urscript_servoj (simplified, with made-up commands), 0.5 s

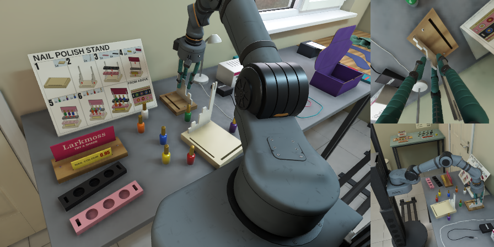R joints 36 -16 58 69 -9 51 -37, 680 -256 87, 17 0 -98, 0 100 0, 34. Torso joints 790. Base. Camera -16 258 582, 61 -47 -64, -56 -82 8
servoj([0.6286, -0.2738, 1.0153, 1.1967, -0.1491, 0.8933, -0.6521])
rq_move(187)
set_torso([0.790])
set_base([0.000, 0.000, 0.0000])

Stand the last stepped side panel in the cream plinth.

servoj([0.6294, -0.2743, 1.0359, 1.1987, -0.1385, 0.8646, -0.6469])
